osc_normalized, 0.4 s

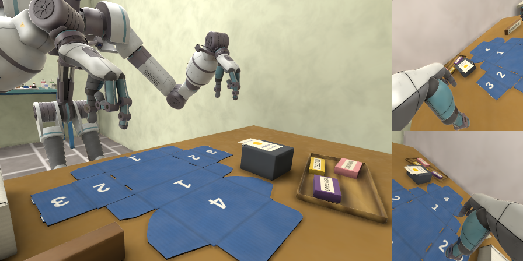R 726 -143 172, 2 2 -100, 97 23 2, 62, tips 22 0 153, 21 111 154, 8 54 93. L 667 387 206, 2 -2 -100, -97 23 -2, 62, tips 22 0 153, 22 -111 154, 9 -55 93. Base. Camera 1229 -361 276, -68 70 -24, 71 70 4

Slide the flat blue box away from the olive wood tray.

[0.113, -0.014, -0.049, 0.031, -0.037, 0.432, 0.31, 0.000, 0.080, -0.050, 0.000, -0.056, -0.049, 0.000, 0.000, 0.000, 0.213, -0.327, -0.099, -0.035, -0.048, -0.434, 0.31, 0.000, -0.082, -0.050, 0.000, 0.056, -0.049, 0.000, 0.000, 0.000, 0.000, 0.000, 0.000]
